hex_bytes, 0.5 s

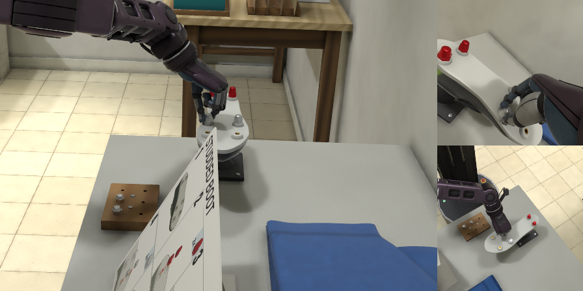R 3 532 1257, 1 100 0, 100 -1 0, 0, tips 6 29 105, 21 46 105, 6 38 58, -8 34 53, -18 34 48. Base. Camera 1499, 2 43 90, 100 -4 0

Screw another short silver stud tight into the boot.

804803803800800800FFF81782F7D37ED7FA7F5800800800800800800800800800802802802
